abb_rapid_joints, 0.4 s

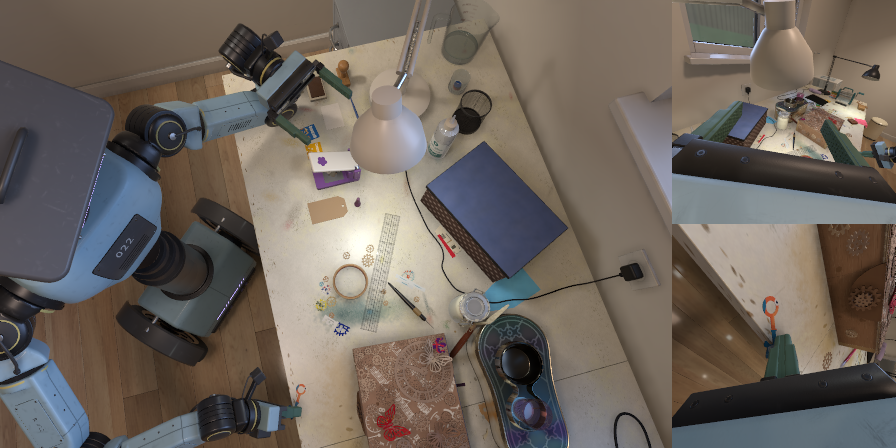R joints 53 37 -58 103 -138 64 -59, 567 -121 15, 62 32 -72, 65 31 69, 0. L joints 27 49 46 141 -108 91 13, 346 401 374, 98 -16 -7, -17 -98 -7, 110. Torso joints 124. Camera 573 52 1099, -14 23 -96, 86 51 0
T_ROB_R: MoveAbsJ [53.3,36.7,-58.2,102.8,-137.9,64.0,-58.8], vmax, fine, tool0;
T_ROB_R: g_MoveTo 0.0;
T_ROB_L: MoveAbsJ [26.7,48.8,46.2,141.4,-108.4,91.0,12.6], vmax, fine, tool0;
T_ROB_L: g_MoveTo 110.0;
Set_torso [124.0];

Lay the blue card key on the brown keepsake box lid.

T_ROB_R: MoveAbsJ [52.9,38.1,-57.7,104.9,-137.8,63.6,-58.6], vmax, fine, tool0;
T_ROB_R: g_MoveTo 15.0;
